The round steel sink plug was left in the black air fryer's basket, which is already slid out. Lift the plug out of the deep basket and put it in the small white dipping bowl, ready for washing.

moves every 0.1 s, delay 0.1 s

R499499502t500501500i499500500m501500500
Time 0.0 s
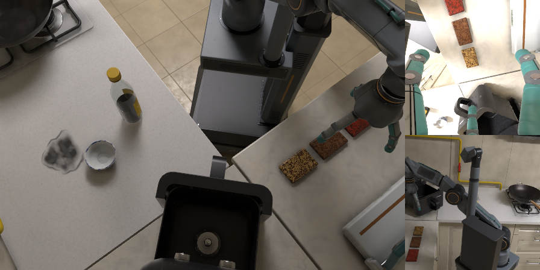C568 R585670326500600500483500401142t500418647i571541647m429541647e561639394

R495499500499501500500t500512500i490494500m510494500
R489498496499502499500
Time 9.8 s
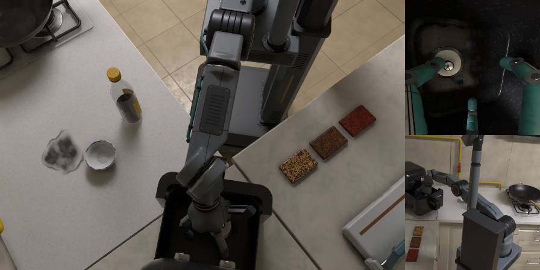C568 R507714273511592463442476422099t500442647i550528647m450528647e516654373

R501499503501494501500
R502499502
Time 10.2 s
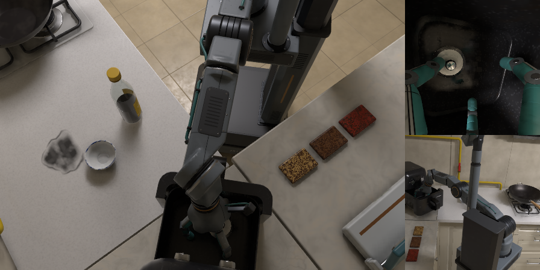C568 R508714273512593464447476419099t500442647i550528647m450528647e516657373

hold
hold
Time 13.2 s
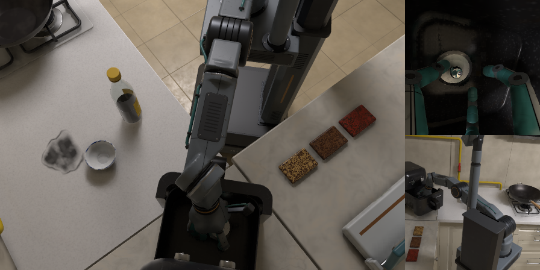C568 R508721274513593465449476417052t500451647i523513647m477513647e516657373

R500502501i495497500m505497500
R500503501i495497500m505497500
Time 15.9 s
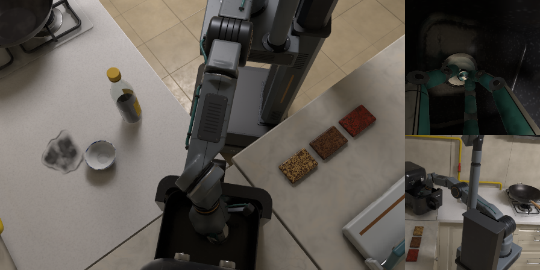C568 R508722274513593465449476417014t500466646i505497647m495498647e516657373

R499498500t500514496
R499496500t500508498i480494489m520494489
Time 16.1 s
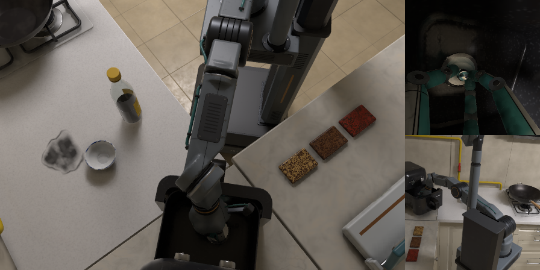C568 R508722274513593465449476417014t500467646i505497647m495498647e516657373

R499494499498500500500
R499492497i480494488
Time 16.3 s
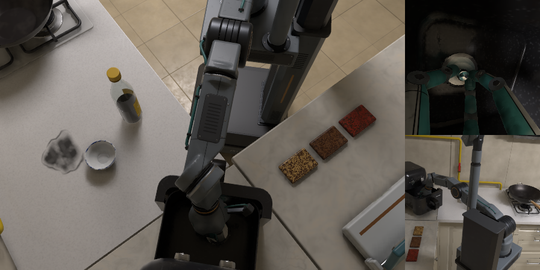C568 R508721273513593465449476417014t500466646i505498648m495498648e516658373

R498491496497500501500t500509497
R498492495497500501500
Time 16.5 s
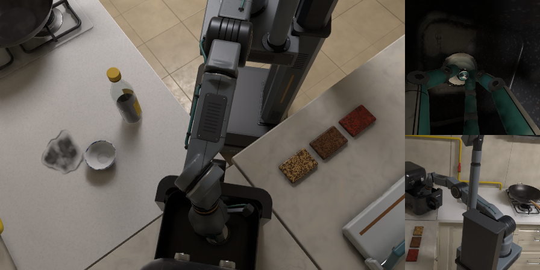C568 R508720272513592464449475418014t500466646i505498648m495498648e516658372

R498493496496500501500m520493487
R499494497
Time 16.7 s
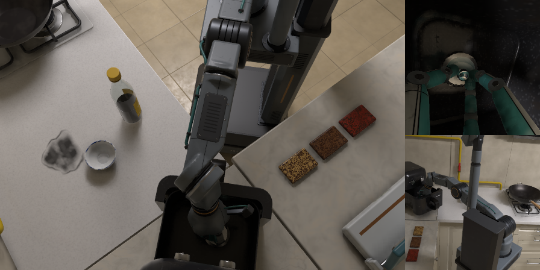C568 R507719271512592462449473418014t500467646i505498648m495498648e516658373

R499496499498500500500t500509498
hold
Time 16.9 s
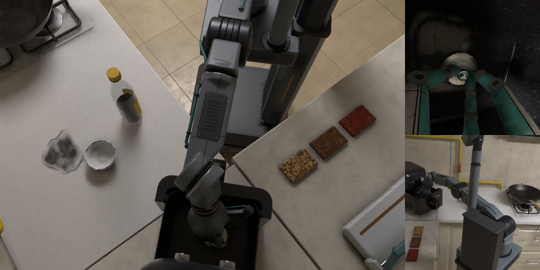C568 R507718270512591460449471419014t500467645i505498648m495498648e516658373

hold
hold
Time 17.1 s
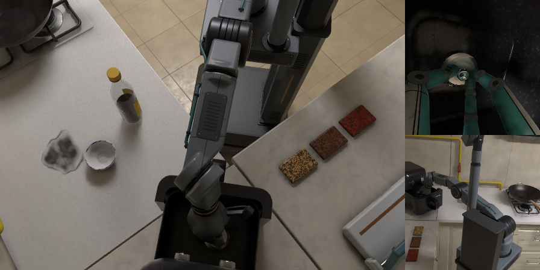C568 R507718270512591460449471419014t500467646i505498648m495498648e516657373

R499493502
R498486503
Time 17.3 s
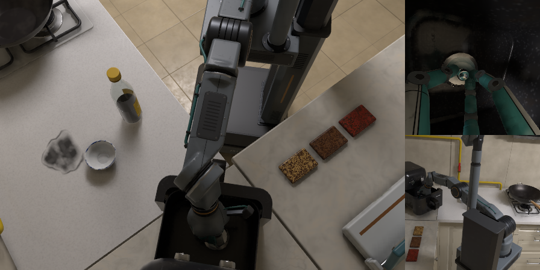C568 R507718270512591460449471419014t500467646i505498648m495498648e516657373

R497477504
R497471506
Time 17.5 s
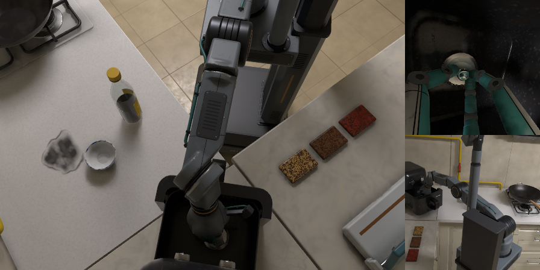C568 R507715270512591460449471419014t500467646i505498648m495498648e516656373

R496466508
R495463509
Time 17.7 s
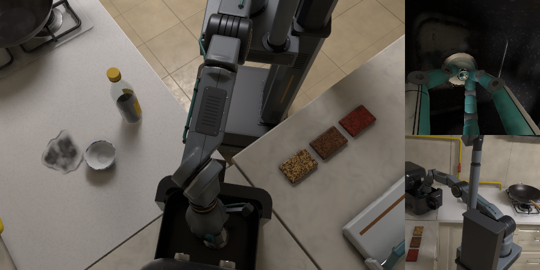C568 R506710271512591460449471419014t500467646i505498648m495498648e515653374

R494460511
R493458512
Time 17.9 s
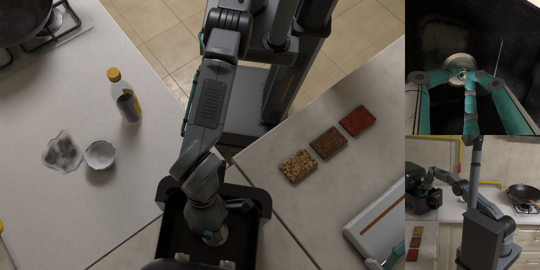C568 R505704272512591460449471419014t500467646i505498648m495498648e515650375

R490455515
R486455518
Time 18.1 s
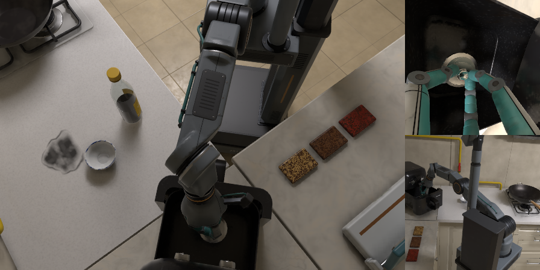C568 R504696274512591460449471419014t500467646i505498648m495498648e514646377

R480454522
R474456525
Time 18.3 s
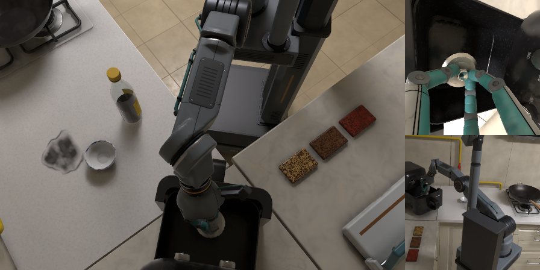C568 R501688277512591460449471419014t500467646i505498648m495498648e513641379

R465460528501500500500
R457467531503501500500
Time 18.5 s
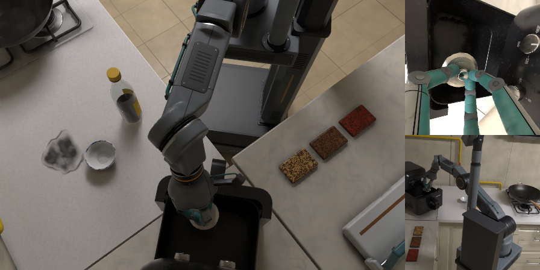C568 R496681281512591460449471419014t500467646i505498648m495498648e510637382

R450478533504503500500
R446488534505504500500t500511496i478492485m522492485
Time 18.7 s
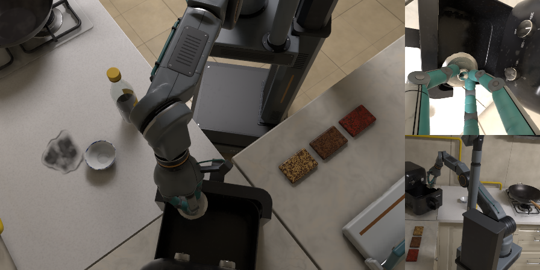C568 R489675287512591461449472419014t500467646i505498648m495498648e506635384

R443499534505504500500t500513496i476491484m524491484
R443508533505504500500t500509497i480494487m520493487
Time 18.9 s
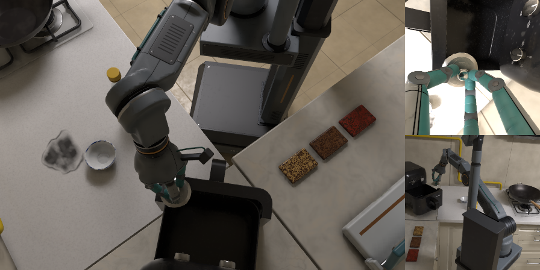C568 R479673292511592463447474419013t500467646i505498648m495498648e501635386

R444517532506505500500
R446522532506505501500
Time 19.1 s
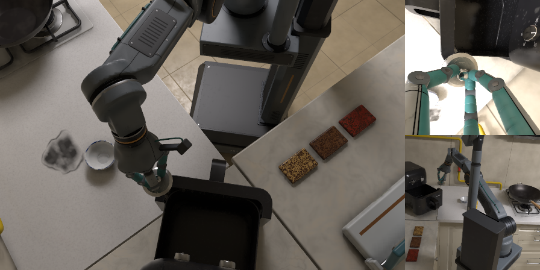C568 R469675298510593466445477420013t500467646i505498648m495498648e495636388

R447527531506505501500
R449530531506505501500
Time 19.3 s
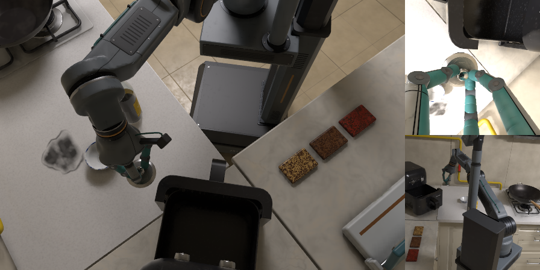C568 R459680303509595469442480421014t500467646i505498648m495498648e491637390

R451534530506505501500
R454537529506504501500
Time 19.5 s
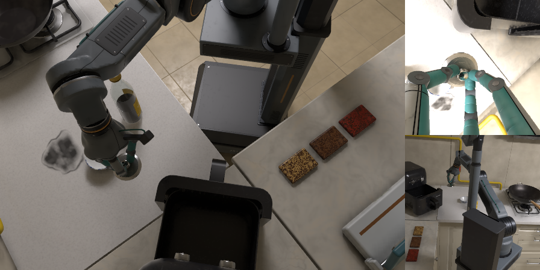C568 R450685309508596472440482422014t500467646i505498648m495498648e486640392

R457540529505504500500
R461541529504503500500
